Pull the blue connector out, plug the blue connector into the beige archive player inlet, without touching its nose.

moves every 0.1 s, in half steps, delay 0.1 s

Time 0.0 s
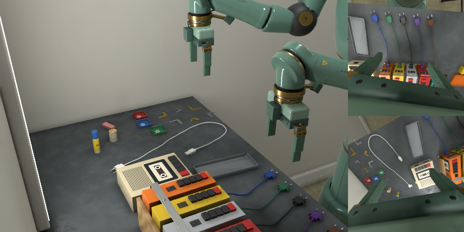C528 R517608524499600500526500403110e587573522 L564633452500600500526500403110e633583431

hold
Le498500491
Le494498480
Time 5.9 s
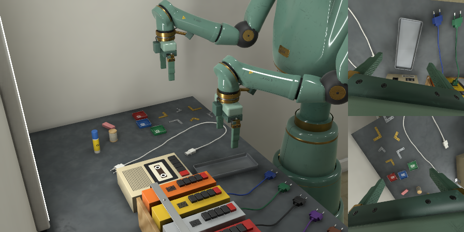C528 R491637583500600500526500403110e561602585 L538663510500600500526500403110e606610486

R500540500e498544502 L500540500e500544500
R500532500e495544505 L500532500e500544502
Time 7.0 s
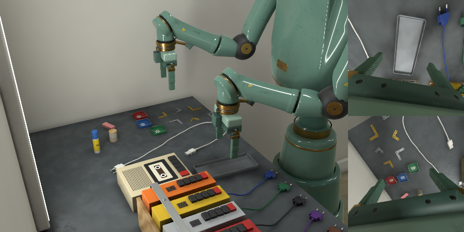C528 R491645583500600500526500403110e560614587 L538671509498600499526499404108e607621486

L488494410490492529484
L485494403490492531500
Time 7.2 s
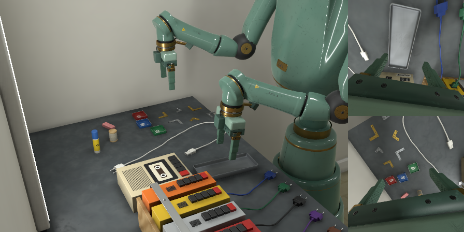C528 R491645583500600500526500403110e560614587 L537670501489599496529499404085e610622480

L484494399489492533484e540488414
L482498396487492532500e538484416
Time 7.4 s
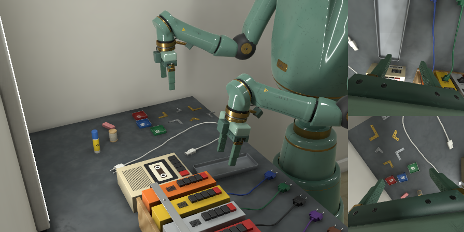C528 R491645583500600500526500403110e560614587 L535669491479597492532499405069e615622472

L480502400487490532497e536480426
L479508412490492531500e532482441
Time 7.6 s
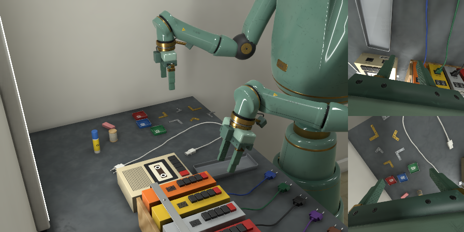C528 R491645583500600500526500403110e560614587 L533669480468594486535498406053e619620463

L479514424490492529500e527484457
L481520445493494523500
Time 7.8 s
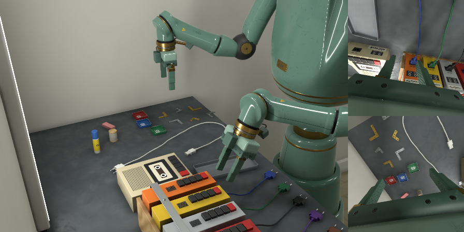C528 R491645583500600500526500403110e560614587 L531670471458589482538499408050e622618456

L482520468494496517500
L489514485496498509500
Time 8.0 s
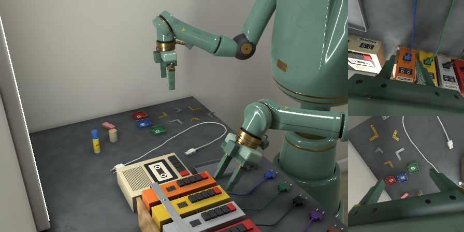C528 R491645583499600500526500403110e560614587 L529672464451584478541500409050e624617453

hold
hold
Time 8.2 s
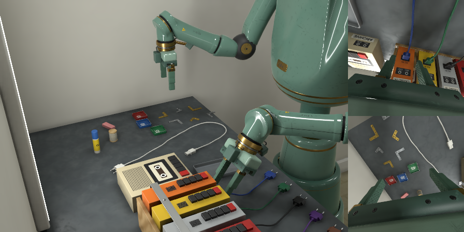C528 R491645583499600500526500403110e560614587 L528674462448582476541500409050e624617453

hold
L494516499500500500488
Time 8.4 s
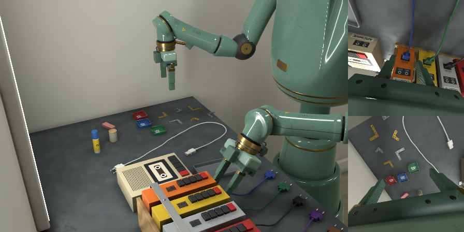C528 R491645583499600500526500403110e560614587 L528674462448582476541500409050e624617453

L487532495500500500481
L483534492
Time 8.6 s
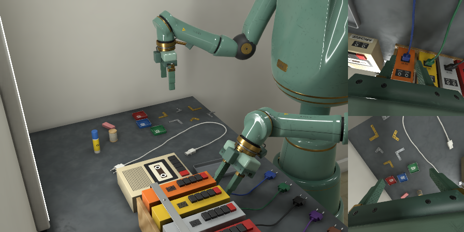C528 R491645583499600500526500403110e560614587 L527676462448582476541500409033e623617453

L485526493
L493514496
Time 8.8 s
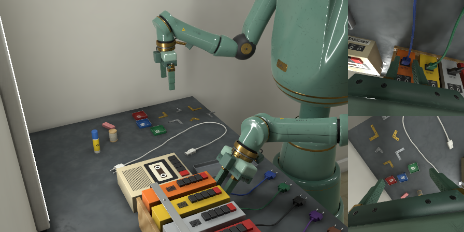C528 R491645583500600500526500403110e560614587 L525679461448582476541500409031e621617454

L498506500
hold
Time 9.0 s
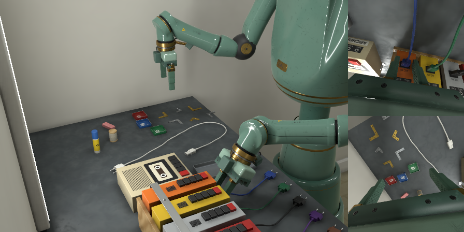C528 R491645583499600500526500403110e560614587 L524681461448582476541500409031e620617454

L502498500500500500469
hold
